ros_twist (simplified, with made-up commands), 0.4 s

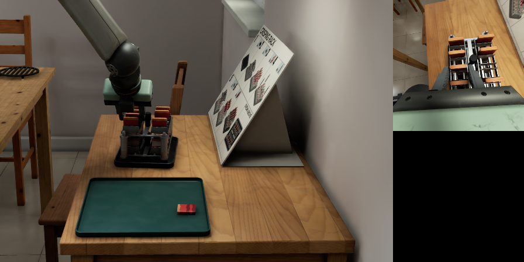R 528 143 113, 6 64 -77, 100 -9 0, 41. Base. Camera 600 -1338 564, 6 95 -31, 100 -5 2

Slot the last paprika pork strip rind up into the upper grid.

twist: {linear: {x: 0.002, y: -0.005, z: 0.064}, angular: {x: -0.13, y: -0.15, z: 0.14}}
gripper: {position: 0.041}
cmd_vel: {linear: {x: 0.000, y: 0.000}, angular: {z: 0.000}}
